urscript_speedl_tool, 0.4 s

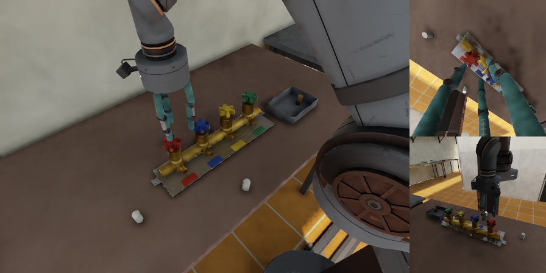R -94 383 392, 0 100 1, -57 0 82, 58. Base. Camera 552, -4 74 67, 100 6 0

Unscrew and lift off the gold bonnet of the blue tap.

speedl(in_tool([-0.163, 0.010, 0.012, -0.01, 0.02, -0.15]), a=5)
rq_move(139)
set_base([0.000, 0.000, 0.000])
